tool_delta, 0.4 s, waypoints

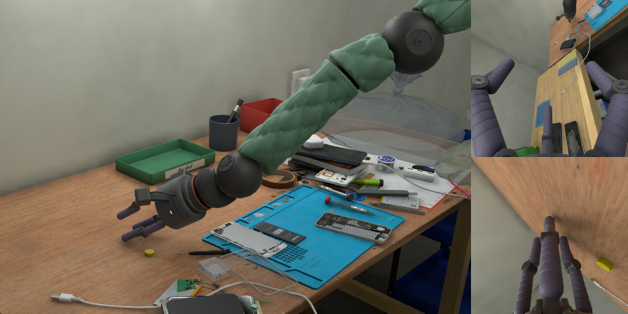R -163 539 1030, -78 56 27, 53 83 -18, 34. L 449 283 554, -87 18 46, 49 38 78, 102. Camera 564, 2 36 93, 100 -5 0

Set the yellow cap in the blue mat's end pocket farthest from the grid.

R479500456501485491500 L500500500500500500500
